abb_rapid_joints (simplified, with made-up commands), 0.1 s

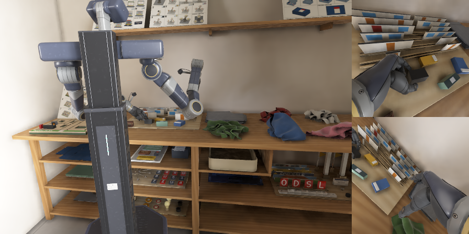R joints 94 46 -43 110 61 -102 -15, 352 -463 223, 0 0 -100, 100 0 0, 96, tips 15 -12 123, 21 106 124, 4 106 125, -13 107 122, -28 104 102. L joints 6 39 -53 65 60 -54 31, 489 -134 36, -44 -60 -66, -89 35 28, 29, tips 15 -17 124, 15 -77 125, 6 -44 74, -10 -40 66, -22 -39 60. Torso joints 557. Base. Camera -1102 -239 477, 96 -7 -26, -8 -100 -3
T_ROB_R: MoveAbsJ [93.7,46.4,-42.9,110.5,60.7,-102.5,-15.4], v10, fine, tool0;
T_ROB_R: g_MoveTo 96.0;
T_ROB_R: Set_thumb [14.9,-12.0,123.1];
T_ROB_R: Set_index [21.1,105.6,124.2];
T_ROB_R: Set_middle [4.0,106.3,125.3];
T_ROB_R: Set_ring [-12.5,106.7,121.6];
T_ROB_R: Set_little [-28.1,104.4,102.2];
T_ROB_L: MoveAbsJ [5.6,38.7,-52.6,64.5,60.1,-54.2,30.9], v10, fine, tool0;
T_ROB_L: g_MoveTo 29.0;
T_ROB_L: Set_thumb [15.2,-16.7,124.5];
T_ROB_L: Set_index [15.4,-77.4,125.4];
T_ROB_L: Set_middle [5.9,-43.8,74.3];
T_ROB_L: Set_ring [-10.0,-40.2,66.3];
T_ROB_L: Set_little [-21.7,-39.1,59.7];
Set_torso [557.4];
Set_base [0.0,0.0,0.0];

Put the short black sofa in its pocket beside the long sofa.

T_ROB_L: MoveAbsJ [5.6,38.8,-52.6,64.4,60.2,-54.1,30.9], v10, fine, tool0;
T_ROB_L: g_MoveTo 28.0;
T_ROB_L: Set_thumb [15.3,-19.0,124.5];
T_ROB_L: Set_index [15.4,-75.4,125.4];
T_ROB_L: Set_middle [6.3,-43.9,74.2];
T_ROB_L: Set_ring [-10.0,-40.2,65.9];
T_ROB_L: Set_little [-21.0,-39.1,59.8];
